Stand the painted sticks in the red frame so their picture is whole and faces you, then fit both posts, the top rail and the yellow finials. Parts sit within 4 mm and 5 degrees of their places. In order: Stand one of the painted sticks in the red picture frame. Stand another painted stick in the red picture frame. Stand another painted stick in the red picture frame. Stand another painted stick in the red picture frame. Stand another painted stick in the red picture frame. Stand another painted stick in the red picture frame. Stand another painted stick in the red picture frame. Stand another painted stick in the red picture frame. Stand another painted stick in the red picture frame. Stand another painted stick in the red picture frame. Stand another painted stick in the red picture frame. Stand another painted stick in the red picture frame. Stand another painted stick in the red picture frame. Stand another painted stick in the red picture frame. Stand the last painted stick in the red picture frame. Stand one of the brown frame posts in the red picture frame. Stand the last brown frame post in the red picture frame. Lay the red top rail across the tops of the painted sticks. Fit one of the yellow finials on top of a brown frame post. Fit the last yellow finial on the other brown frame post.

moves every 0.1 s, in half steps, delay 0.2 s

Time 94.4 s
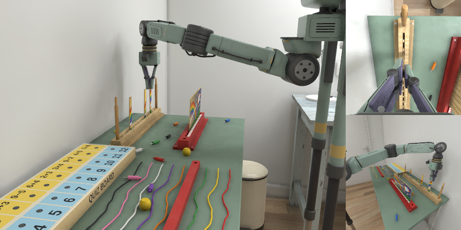C514 R475557623500600500598500479002e522507546

R542476471e509476451
R552492449e511478424
R546498424e514484407
R538500403
R533502401
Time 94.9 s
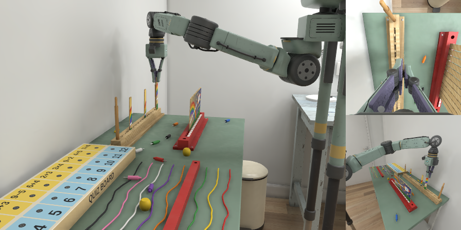C514 R484549614499600500598501479002e524502536

R531502400e530498401
R532502398e538496403
R532500398e543500407
R530502397e546506409
R529502399e550506415
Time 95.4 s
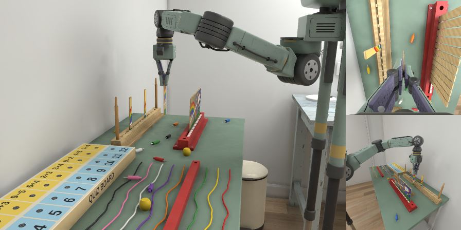C514 R493550587499600500598501479002e531500509

R530502397e556508416
R531500400e561508420
R531500400e566510424
R539502406e569510431
R551506422e570510438
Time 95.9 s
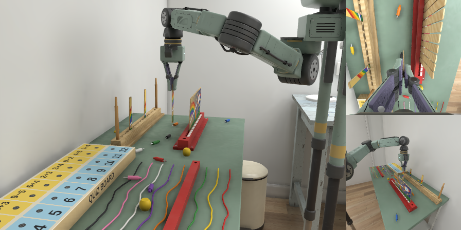C514 R501550560500600500598500479002e546502485

R556508444
R546506471
R529506489
R512504497
hold
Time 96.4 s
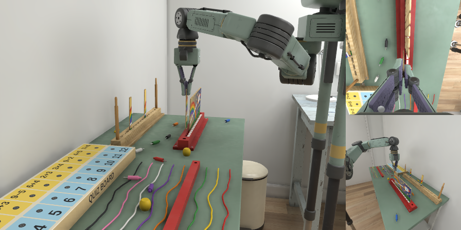C514 R513551544500600500598500479002e562505470

hold
hold
R500510504
R499520506
R500530504501500503500
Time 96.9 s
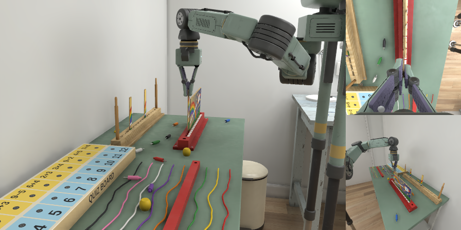C514 R514552544500600500598500479002e563505469

R504532502
R505530498500500504500e509510491
R507524499502500505500e513506491
R504512500
hold
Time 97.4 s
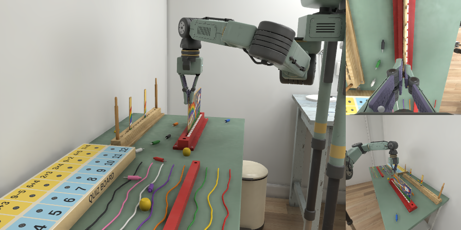C514 R515560545498600500598502479002e563508468

R500500500
hold
hold
hold
R500500500500500500510
R500500500500500500509
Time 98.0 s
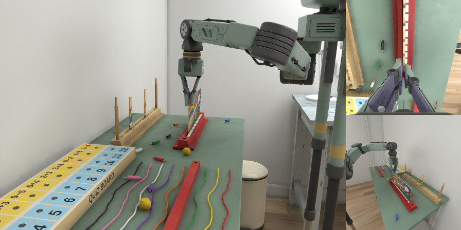C514 R515561545497600501598503479002e564509467

hold
hold
hold
hold
R500492500500500500510
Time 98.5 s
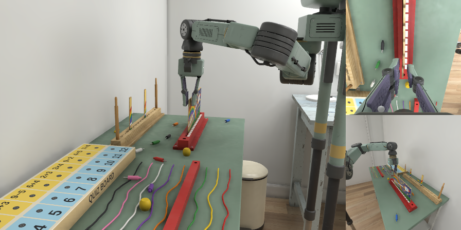C514 R515561545497600501598503479015e564509467

R500478500
R496462500
R488452503
R466458506
R438478511e462486531
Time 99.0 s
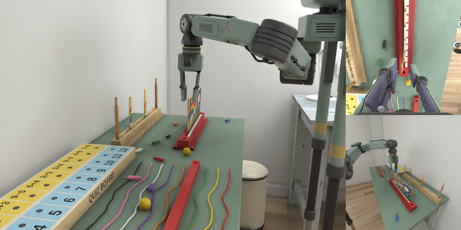C514 R515555545497600501598503479025e564507468

R415496514498500499500e449490540
R402500517498500499500e440494549
R397498519e435500556
R398498517500500500500e439504556
R397500519500500500500e441504561
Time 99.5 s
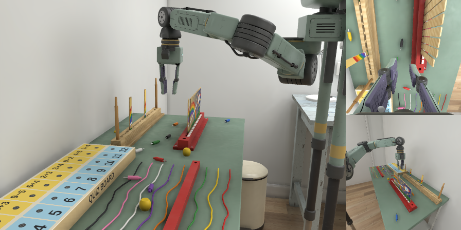C514 R495550548498600500598502479025e553504477

R397502519500500500500e443504566
R402502517e448504566
R409504515500500500500
R433518511
R462538507499500502500
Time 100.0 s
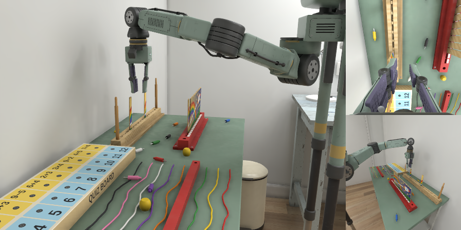C514 R468550553500600500598500479025e537505494

R481548502
R493542501
R498530499
hold
hold
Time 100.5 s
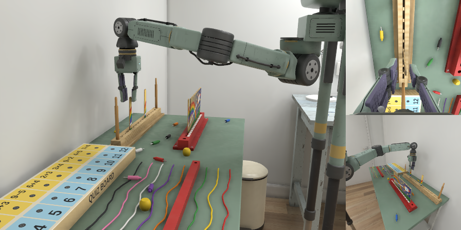C514 R460559554500600500598500479025e531511500

R500500500
hold
R500500500500500500475
Re502492501
hold
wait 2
